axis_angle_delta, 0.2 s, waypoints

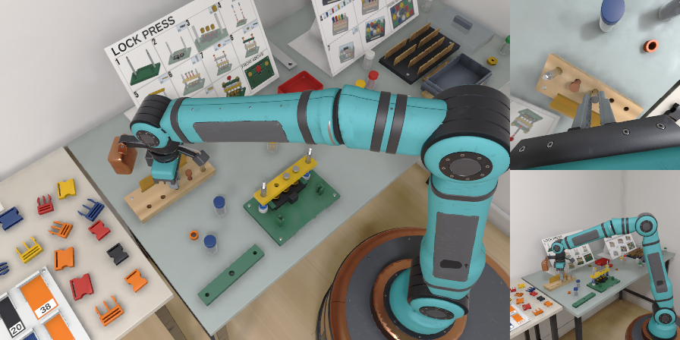R 732 146 54, 0 0 -100, -41 91 0, 14. Camera 304 525 949, 26 -47 -84, -88 -48 0

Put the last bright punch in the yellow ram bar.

position: 0.0 0.0 1.9; rotation: 0.94 -0.34 0.01 0.1; gripper: 0.0
